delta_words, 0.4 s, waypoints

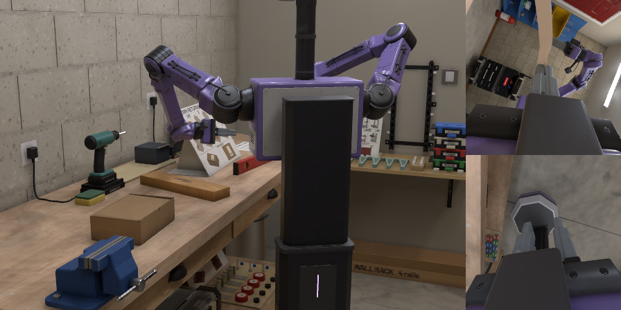R 340 395 2302, 0 100 0, 99 0 12, 30. L -2 410 2255, 97 9 23, 3 -97 25, 0. Base. Camera 1487, 0 22 98, 100 0 0

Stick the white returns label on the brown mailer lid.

R left 1 tipaway 0 L left 1 up 1 near 1 B500500579
